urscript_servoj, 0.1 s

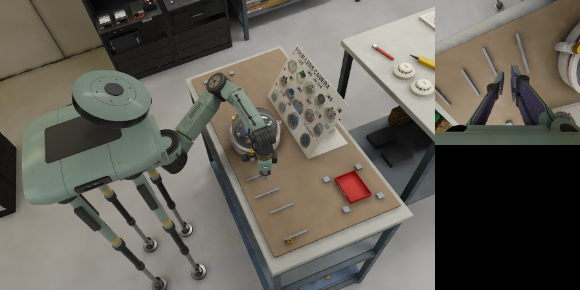R joints -31 113 71 114 -119 -97 -68, 562 -216 98, -1 0 -100, 35 94 0, 13. Torso joints 597. Base. Camera 304 -905 1312, 9 60 -80, 94 -32 -14
servoj([-0.5354, 1.9738, 1.2442, 1.9857, -2.0784, -1.6879, -1.1901])
rq_move(227)
set_torso([0.597])
set_base([0.000, 0.000, 0.0000])

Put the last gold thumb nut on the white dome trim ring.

servoj([-0.3705, 1.9553, 1.2858, 1.9086, -2.0272, -1.6884, -1.3437])
rq_move(219)
